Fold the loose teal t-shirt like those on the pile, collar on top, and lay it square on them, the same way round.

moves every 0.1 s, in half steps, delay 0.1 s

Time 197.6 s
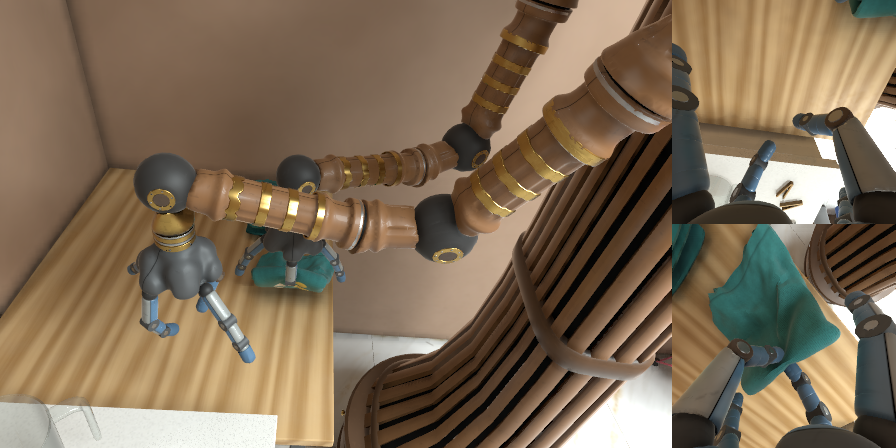C539 R500679430500600507503507400004t500487674i615500677m500510672r384500677e593612473 L458658377500600500557500582042t500531679i646500657m500469678r354500657e561603387

R500464518496500501500
R500464518496500501500
R500464518496500498500
R499464520496500498500
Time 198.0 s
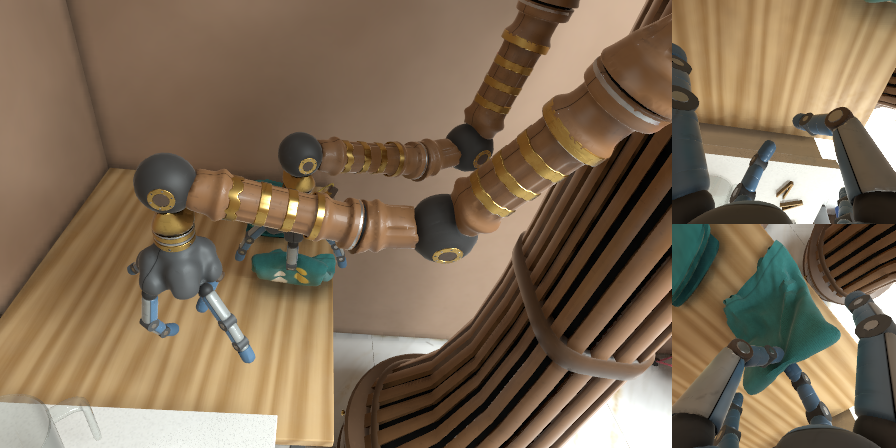C539 R500671434500600504503504400004t500487674i615500677m500510672r384500677e594613474 L458658377500600500557500582042t500531679i646500657m500469678r354500657e561603387

R499468520497500500500
R500470518497500500500
R502472517497500500500
R503476516497500500500
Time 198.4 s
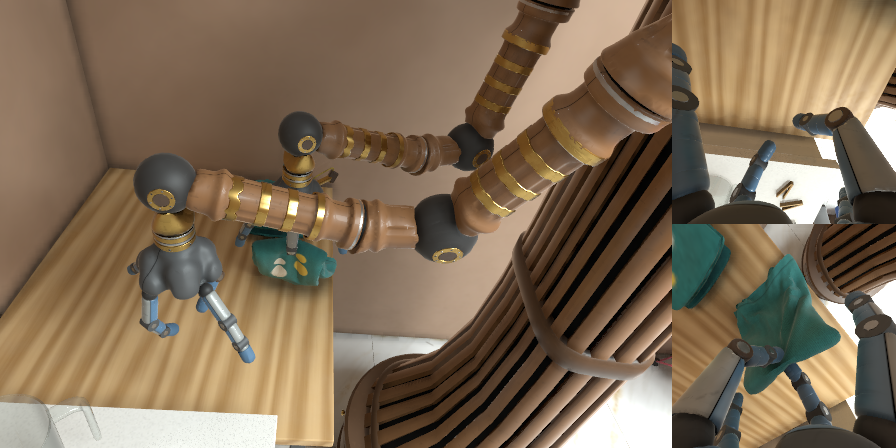C539 R499664438500600501503501400004t500487674i615500677m500510672r384500677e595613475 L458658377500600500557500582042t500531679i646500657m500469678r354500657e561603387

R502480514497500500500
R501488507
hold
R503498500
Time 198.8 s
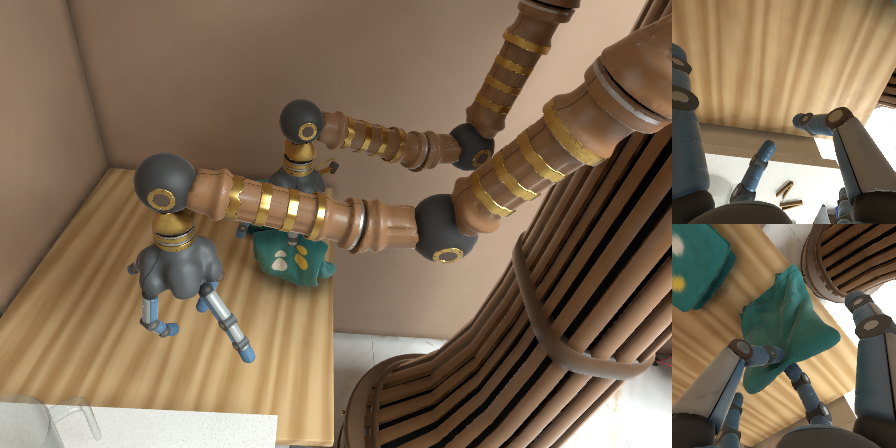C539 R499662439500600500503500400004t500487674i615500677m500510672r384500677e595613475 L458658377500600500557500582042t500531679i646500657m500469678r354500657e561603387

hold
hold
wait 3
R500496500 L503496500
R500486500e493486501 L503486500e494486502
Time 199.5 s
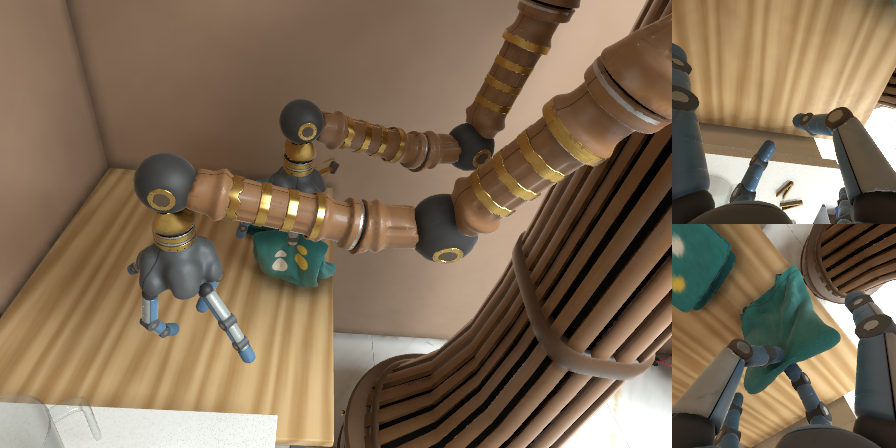C539 R499662440500600500503500400004t500487674i615500677m500510672r384500677e595613475 L458658377500600500557500582042t500531679i646500657m500469678r354500657e561603387

R503472500e494472500 L503472500e494470502
R503458500e494460500 L501458502e494458502
R503450500e492458499 L503450500e494456502
R503450500e492458499 L503450500e494456502
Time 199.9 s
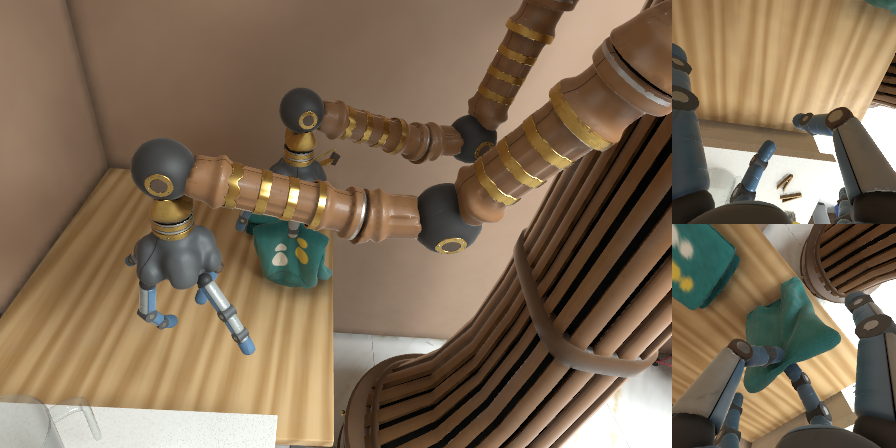C539 R499653440500600500503500400004t500487674i615500677m500510672r384500677e595606475 L458650377500600500557500582042t500531679i646500657m500469678r354500657e561596387

R503456500e494458500 L503456500e494456502
R503458500e494458500 L503456500e494456502
R501458502e493458501 L503458500e494456502
R501458502e493458501 L503460500e494456502
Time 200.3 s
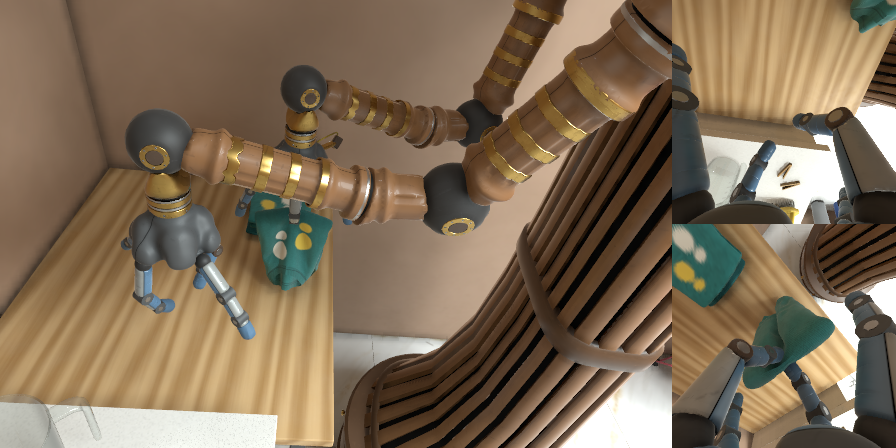C539 R499644440500600500503500400004t500487674i615500677m500510672r384500677e595597475 L458640377500600500557500582042t500531679i646500657m500469678r354500657e561587387

R503458500e494458500 L503458500e494456502
R503458497e494458500 L503458500e494456502
R503458500e494458500 L503458500e494456502
R501460502e494458500 L503460500e494456502
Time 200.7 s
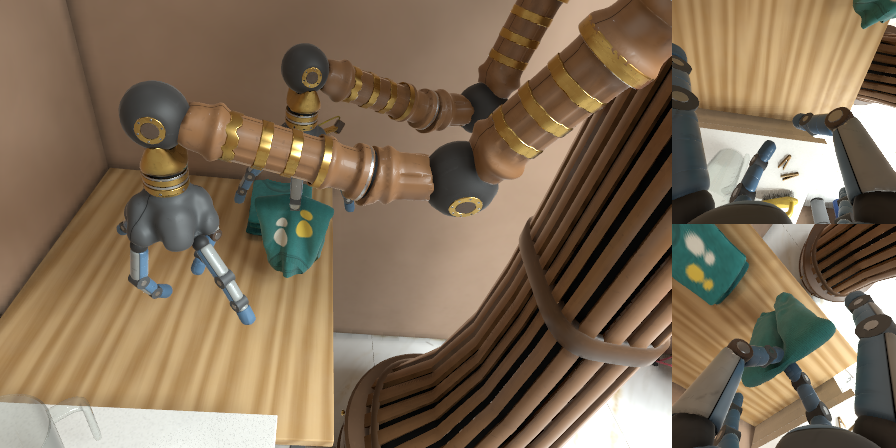C539 R499635440500600500503500400004t500487674i615500677m500510672r384500677e595588475 L458632377500600500557500582042t500531679i646500657m500469678r354500657e561578387

R503468500e496458498 L503466500e496458501
R503480500e497470500 L503480500e497468500
hold
R503498500
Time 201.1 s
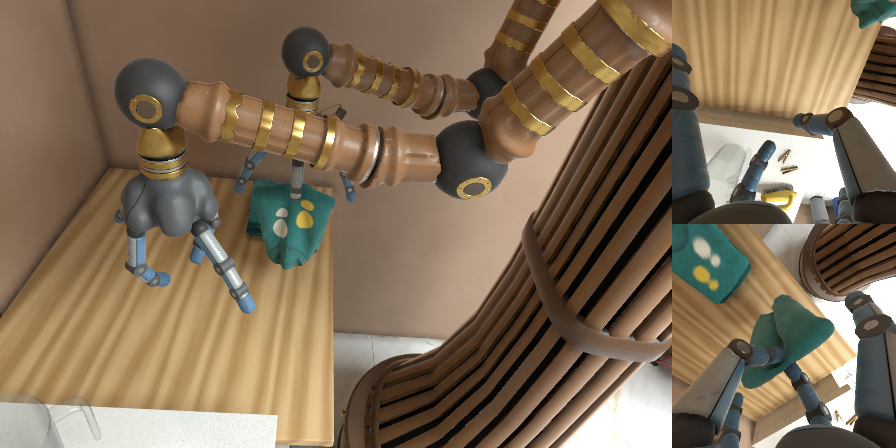C539 R499631440500600500503500400004t500487674i615500677m500510672r384500677e595581475 L458627377500600500557500582042t500531679i646500657m500469678r354500657e561572387

hold
hold
hold
L503498500
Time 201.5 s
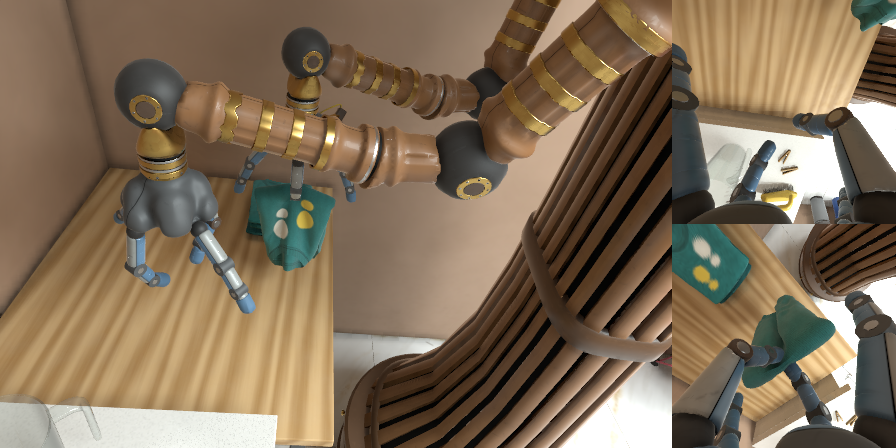C539 R499631440500600500503500400004t500487674i615500677m500510672r384500677e595582475 L458627377500600500557500582042t500531679i646500657m500469678r354500657e561572387

hold
hold
hold
hold
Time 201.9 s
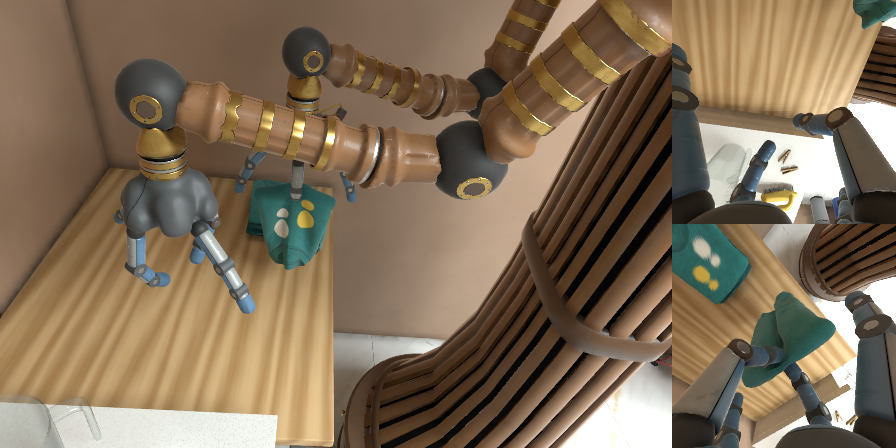C539 R499631440500600500503500400004t500487674i615500677m500510672r384500677e595582475 L458627377500600500557500582042t500531679i646500657m500469678r354500657e561572387

hold
hold
hold
hold
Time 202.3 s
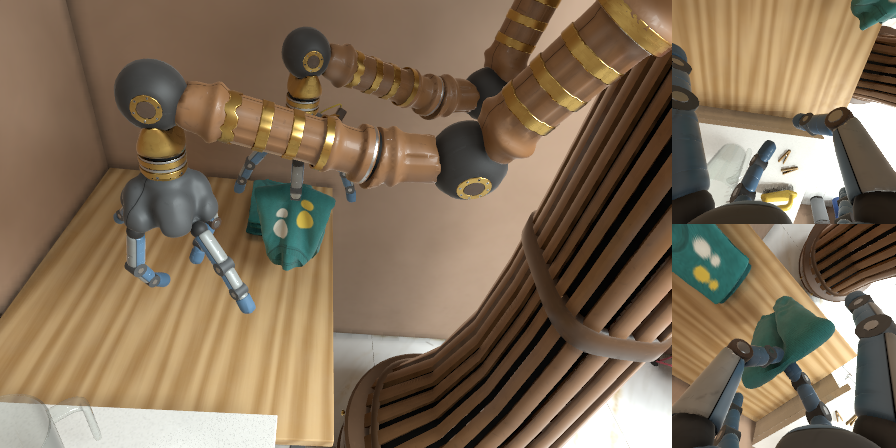C539 R499631440500600500503500400004t500487674i615500677m500510672r384500677e595582475 L458627377500600500557500582042t500531679i646500657m500469678r354500657e561572387

hold
hold
hold
hold
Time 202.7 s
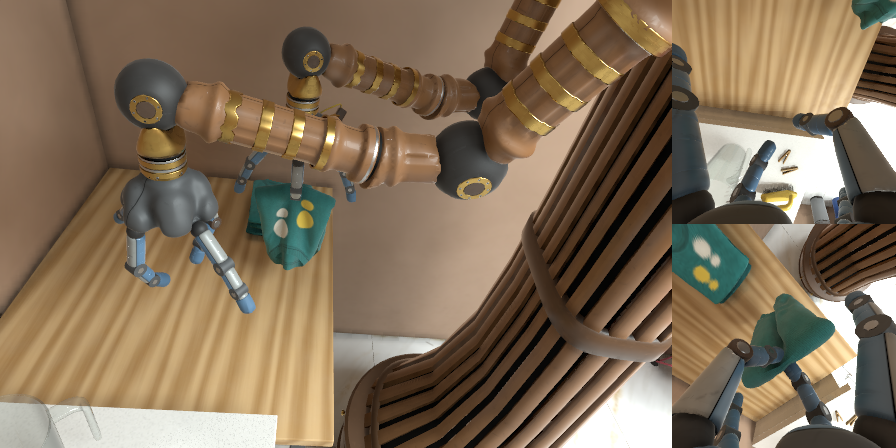C539 R499631440500600500503500400004t500487674i615500677m500510672r384500677e595582475 L458627377500600500557500582042t500531679i646500657m500469678r354500657e561572387

hold
hold
hold
hold
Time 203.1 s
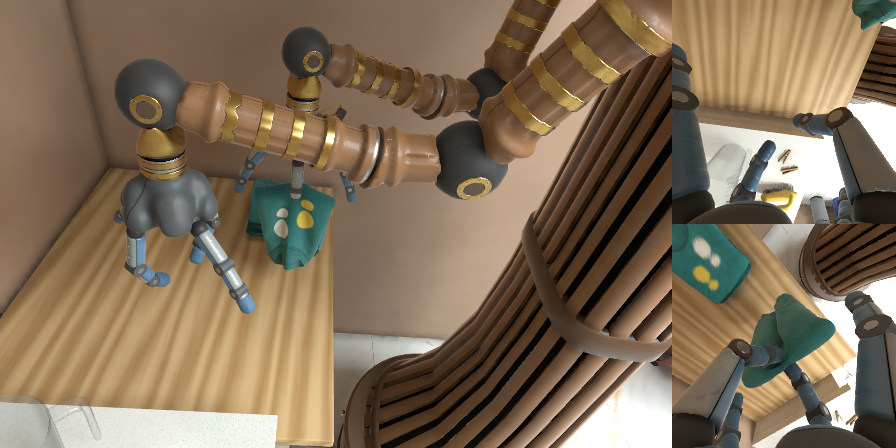C539 R499631440500600500503500400004t500487674i615500677m500510672r384500677e595582475 L458627377500600500557500582042t500531679i646500657m500469678r354500657e561572387

hold
hold
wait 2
R501498502500512500500
R501498504500524500500
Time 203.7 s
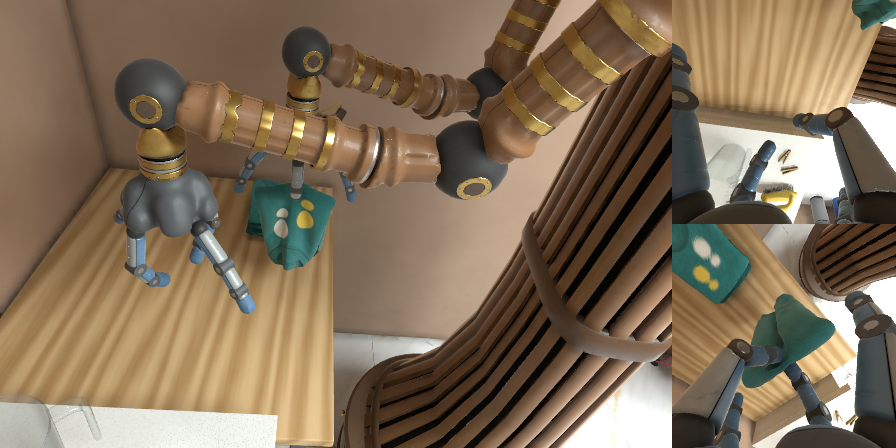C539 R499630440500600500500500400004t500487674i615500677m500510672r384500677e595582475 L458627377500600500557500582042t500531679i646500657m500469678r354500657e561572387

R501496507500526500500
R502496509500526500500
R501498507500528500500
R499498508500528500500
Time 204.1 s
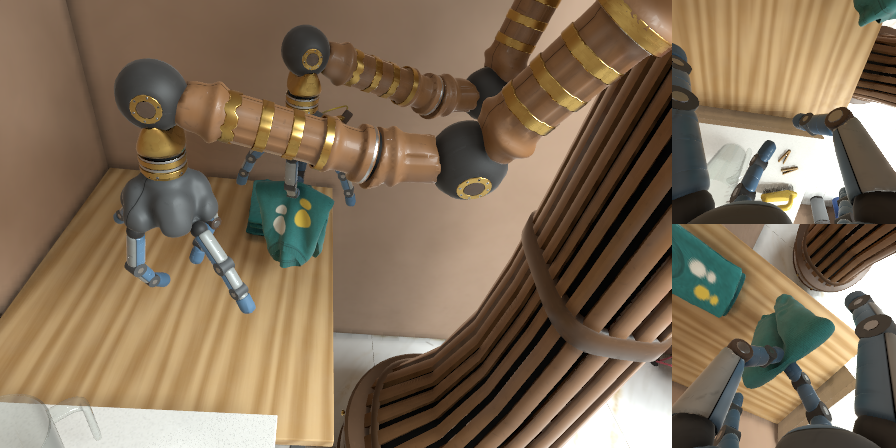C539 R499630441500600500479500402004t500487674i615500677m500510672r384500677e595582475 L458627377500600500557500582042t500531679i646500657m500469678r354500657e561572387

R499496508500526500500
R501496510500526500500
R501498510500528500500
R501498510500528500500
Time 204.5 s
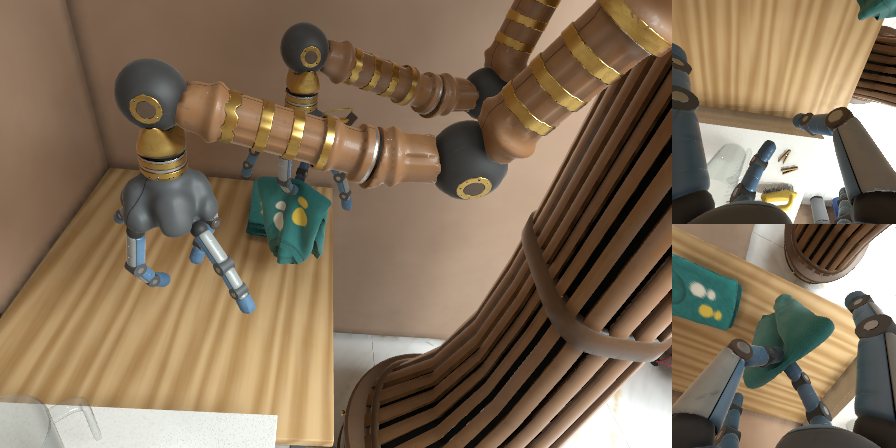C539 R498630443500600500459500409004t500487674i615500677m500510672r384500677e595582476 L458627377500600500557500582042t500531679i646500657m500469678r354500657e561572387

R499496511500526500500
R501496513500526500500
R501498513500528500500
R499498511500528500500
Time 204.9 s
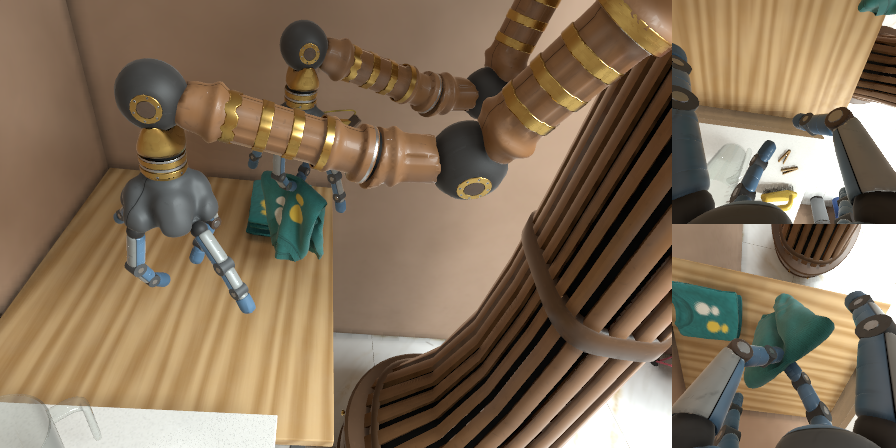C539 R498630446500600500441500419004t500487674i615500677m500510672r384500677e596582476 L458627377500600500557500582042t500531679i646500657m500469678r354500657e561572387

R499496511500526500500
R501496513501526502500
R499498514501526502500
R499498514500528500500
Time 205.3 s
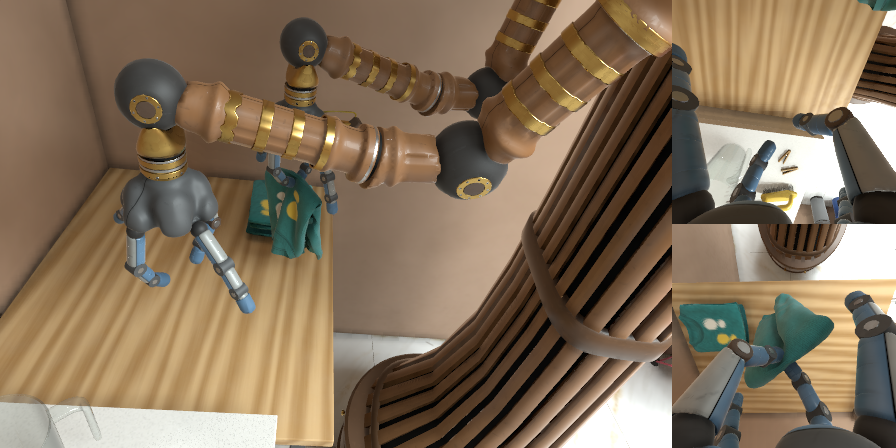C539 R497629449500600500426500433004t500487674i615500677m500510672r384500677e596582476 L458627377500600500557500582042t500531679i646500657m500469678r354500657e561572387

R499498514500528500500
R499498514503528500500
R499496514504528502500
R499496514503530503500
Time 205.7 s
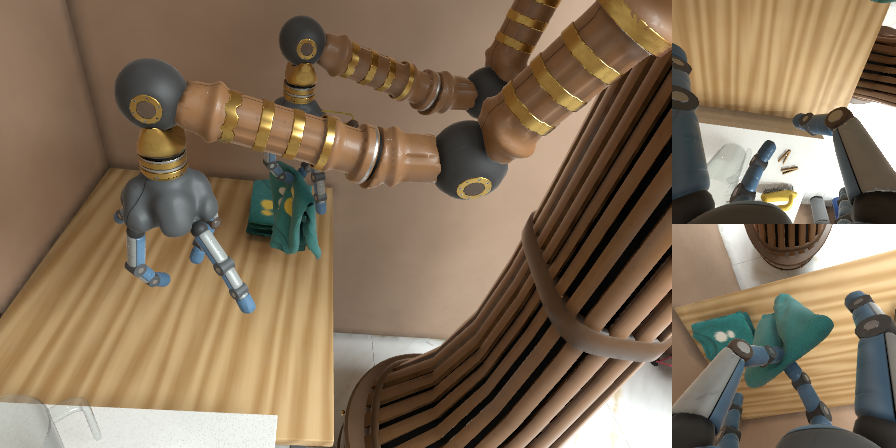C539 R496629452500600502413500451004t500487674i615500677m500510672r384500677e596582476 L458627377500600500557500582042t500531679i646500657m500469678r354500657e561572387

R499498517501530502500
R497498518501528502500
R497496518503528503500
R497498518503530503500
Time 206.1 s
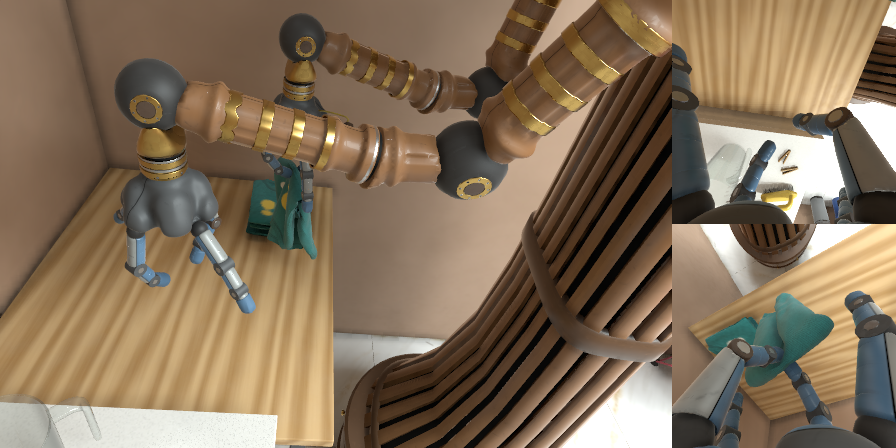C539 R496629456499600503404499472004t500487674i615500677m501510672r384500677e596582477 L458627377500600500557500582042t500531679i646500657m500469678r354500657e561572387

R497498518504530502500
R497496518503528500500
R499496520501528502500
R497498521503530503500
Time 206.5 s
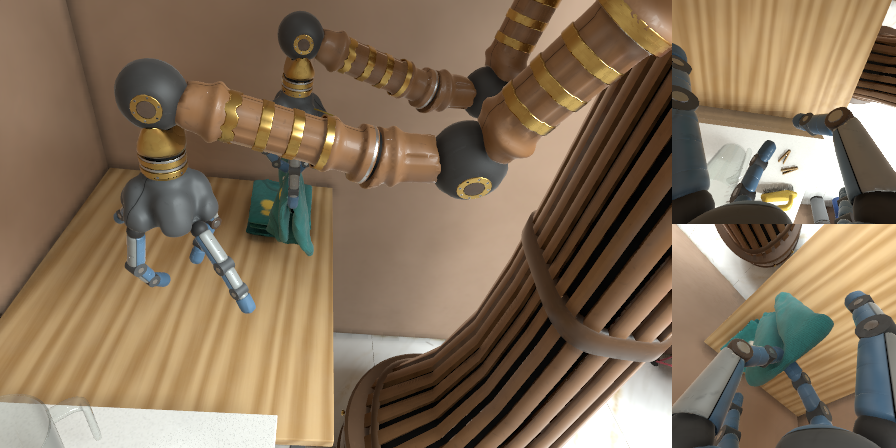C539 R495629460499600505400499494004t500487674i615500677m501510672r384500677e596582477 L458627377500600500557500582042t500531679i646500657m500469678r354500657e561572387

R497498521503530503500
R497498521501528502500
R499498523501528502500
R497498524504530502500
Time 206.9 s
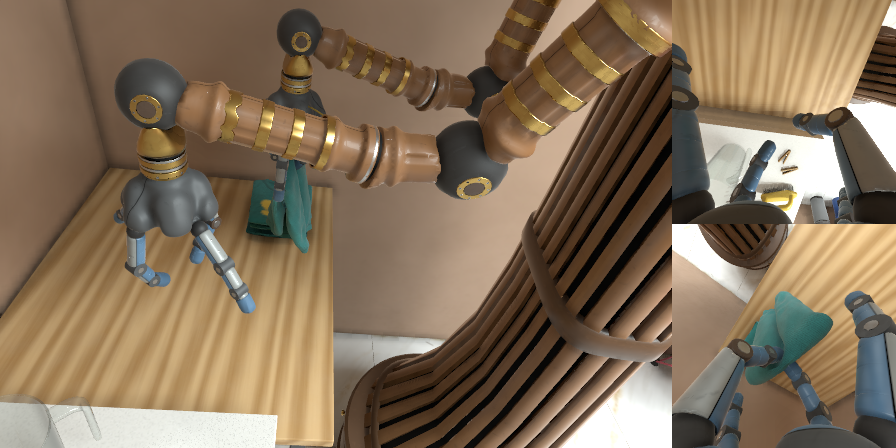C539 R493629465498600507401497516004t500487674i615500677m501510672r384500677e595582477 L458627377500600500557500582042t500531679i646500657m500469678r354500657e561572387

R497498524504530502500
R497496521503528503500
R499496523501528502500
R497498524503530500500
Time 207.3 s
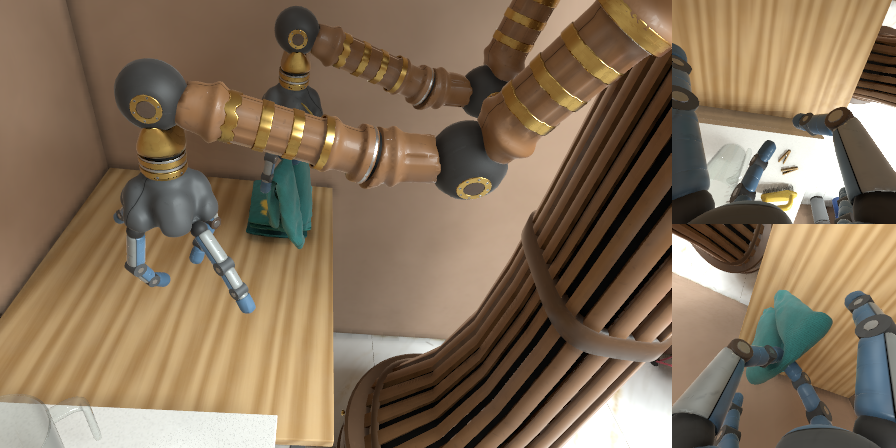C539 R492628470499600509408496538004t500487674i615500677m501510672r384500677e594582478 L458627377500600500557500582042t500531679i646500657m500469678r354500657e561572387

R497498524505528503500
R499498523505526506500
R499498523507526508500
R499498523509524508500
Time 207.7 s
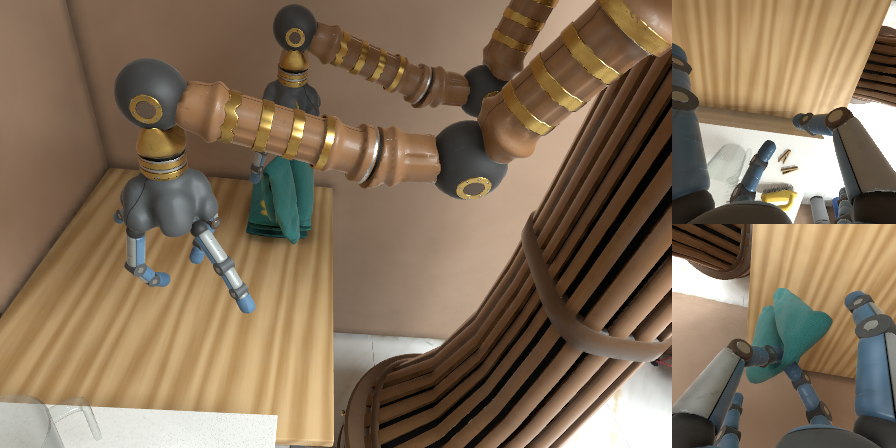C539 R491628476498599513418491556004t500487674i615500677m501510672r384500677e594582478 L458627377500600500557500582042t500531679i646500657m500469678r354500657e561572387

R499498523509524508500
R498498525508524509500
R498498525508524509500
R498498525509524508500
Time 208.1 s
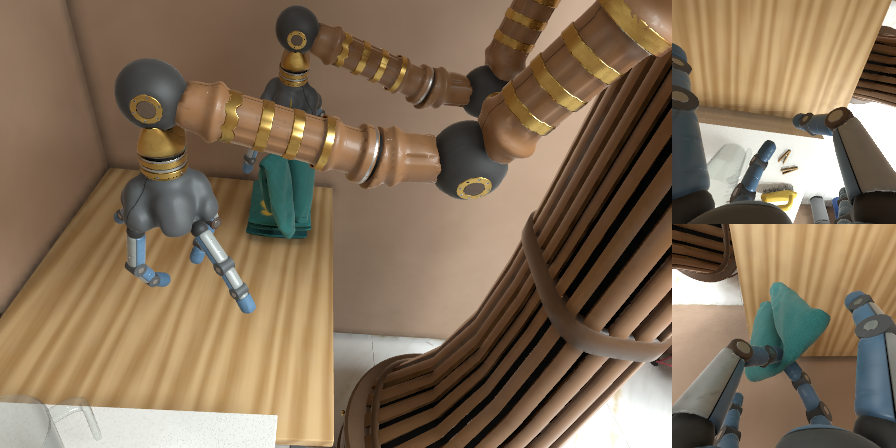C539 R490628481495598520430483570004t500487674i615500677m501510672r384500677e596582478 L458627377500600500557500582042t500531679i646500657m500469678r354500657e561572387

R498498525509524508500
R498498525509524508500
R498498525509524508500
R497496527509522508500
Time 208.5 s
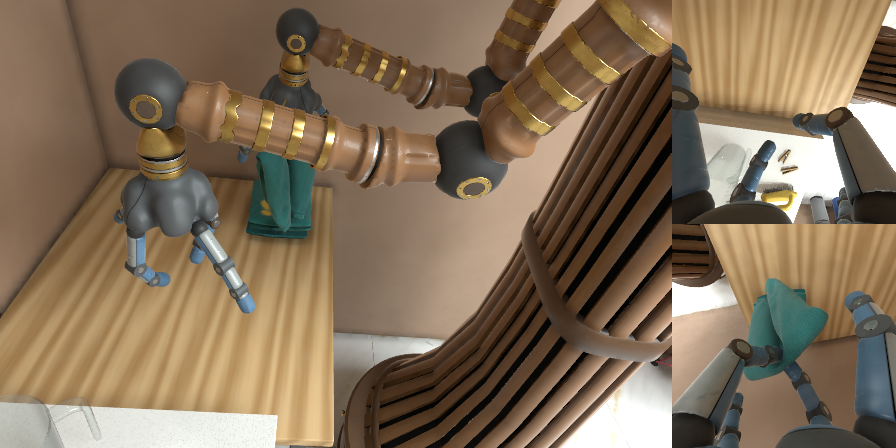C539 R489628487495596527446474580004t500487674i615500677m501510672r384500677e596582478 L458627377500600500557500582042t500531679i646500657m500469678r354500657e561572387

R497496527508522509500
R498498528508524509500
R498500528509524508500
R498498528509524508500
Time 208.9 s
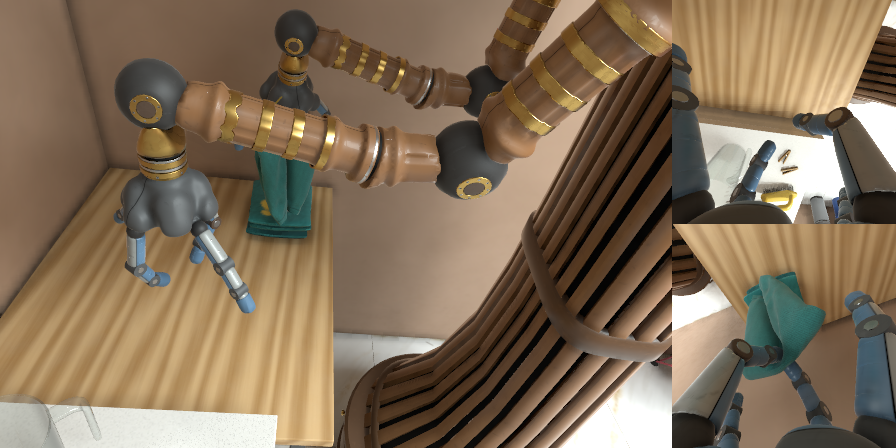C539 R488628494494594534462466586004t500487674i615500677m501510672r384500677e595582478 L458627377500600500557500582042t500531679i646500657m500469678r354500657e561572387

R498498528509524508500
R498498531509524508500
R498498531509524508500
R498498531509524508500
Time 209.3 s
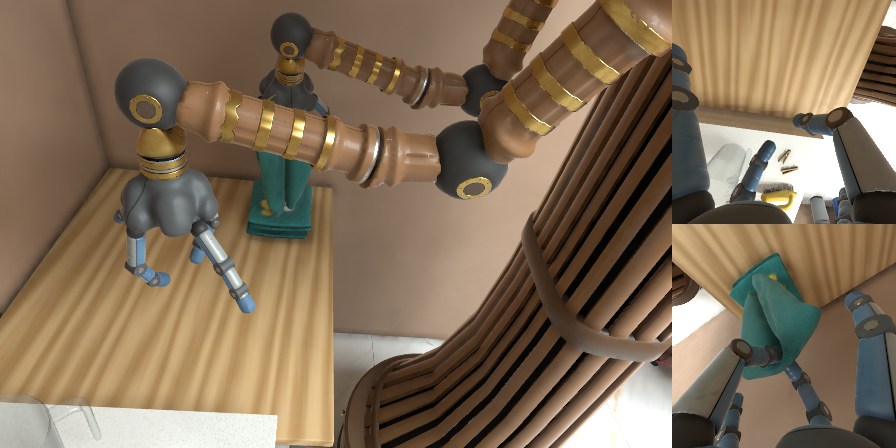C539 R488628501496591541481459589004t500487674i615500677m501510672r384500677e593581479 L458627377500600500557500582042t500531679i646500657m500469678r354500657e561572387

R498498531509524508500
R498496528508522509500
R499498517505512506500
hold
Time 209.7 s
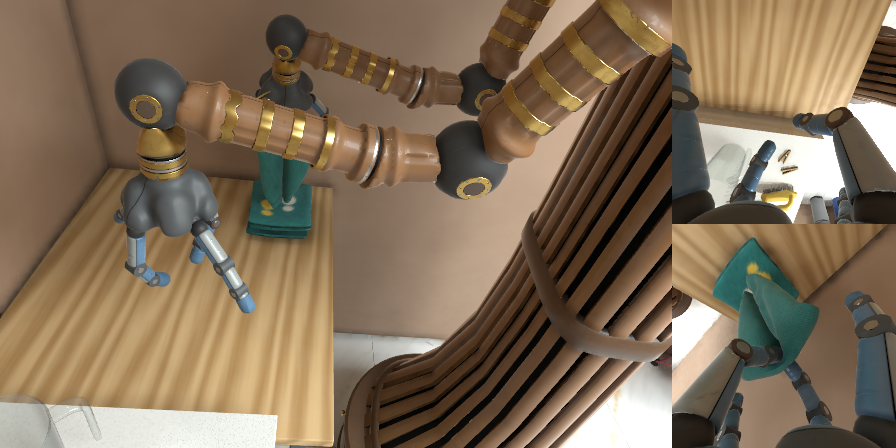C539 R487628507498588547497453588004t500487674i615500677m501510672r384500677e592581479 L458627377500600500557500582042t500531679i646500657m500469678r354500657e561572387

hold
hold
hold
R502498499500502500500
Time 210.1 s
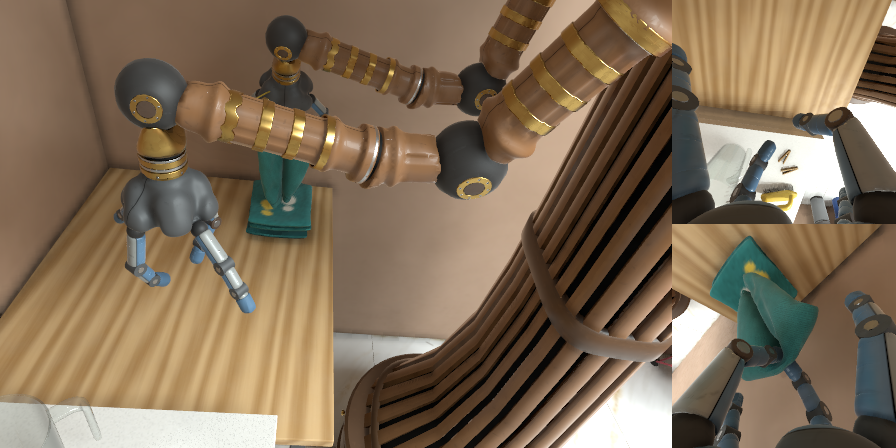C539 R487628507498588547496453588004t500487674i615500677m501510672r384500677e592581479 L458627377500600500557500582042t500531679i646500657m500469678r354500657e561572387

R503498497
hold
hold
hold
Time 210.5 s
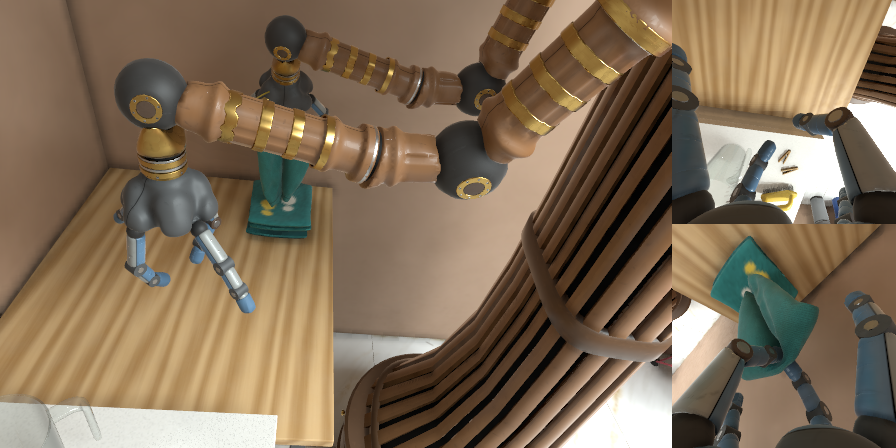C539 R487628507499588547497453588004t500487674i615500677m501510672r384500677e591581479 L458627377500600500557500582042t500531679i646500657m500469678r354500657e561572387

hold
R503498497
R502498493497500500500
R504498489493500501500
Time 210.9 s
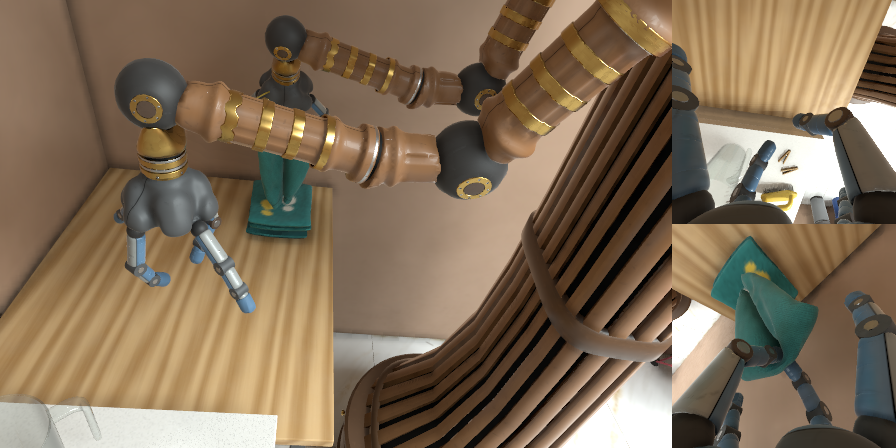C539 R487628506499589546497454589004t500487674i615500677m501510672r384500677e591581479 L458627377500600500557500582042t500531679i646500657m500469678r354500657e561572387

R505496485490500501500
R507498483489500499500
R505498482486500499500
R506498479486500499500
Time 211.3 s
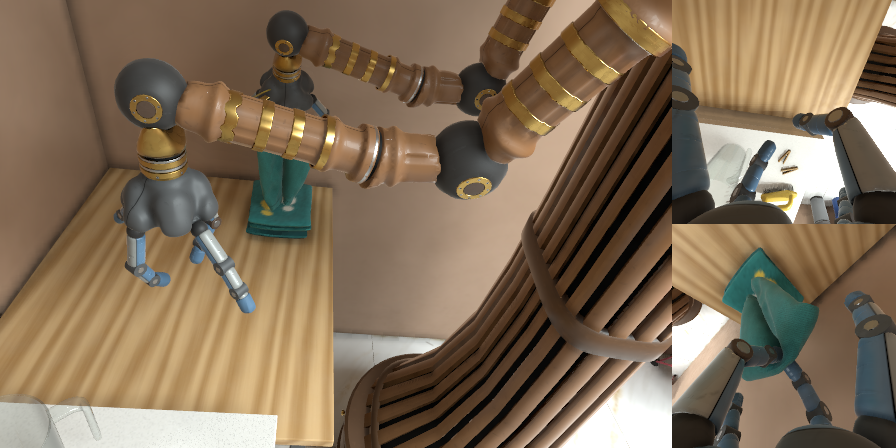C539 R488628502499592538497462592004t500487674i615500677m501510672r384500677e592581479 L458627377500600500557500582042t500531679i646500657m500469678r354500657e561572387

R507498478484500500500
R506500476484500500500
R507500475483500499500t500506497
R507498475483500499500
